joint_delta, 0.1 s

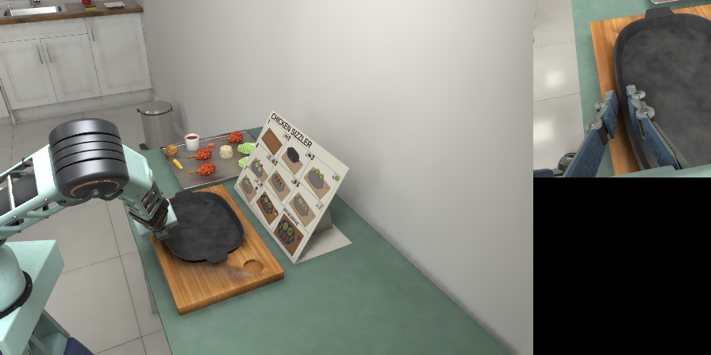R joints 22 54 55 135 -136 -1 -143, 294 337 60, -11 67 -74, 92 34 18, 17. Torso joints 403. Base. Camera 527 -607 807, 6 85 -53, 100 -7 -1

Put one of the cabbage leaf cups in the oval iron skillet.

R514446511512513462517500
